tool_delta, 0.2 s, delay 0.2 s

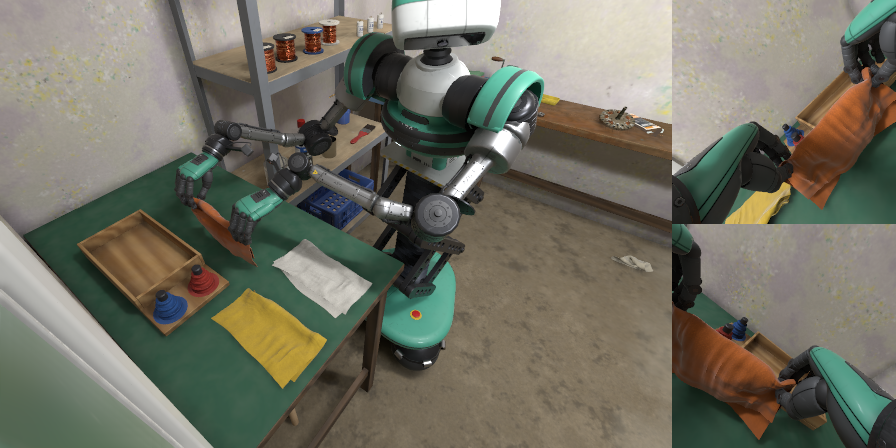R -393 585 716, -22 93 -31, -53 -38 -76, 0, tips 15 43 122, 21 57 125, 4 58 124, -13 55 122, -27 56 109. L -236 585 591, -31 92 -23, 75 39 53, 0, tips 16 -44 123, 22 -58 126, 3 -57 125, -13 -52 122, -28 -54 109. Base. Camera 1488, -1 68 73, 100 1 0

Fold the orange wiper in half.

R498517481491499500500t501508497i499492497m500500500r500500500l500501500 L496484481509500500500t500488495i499510497m500504498r500499500l500500500 B500500500
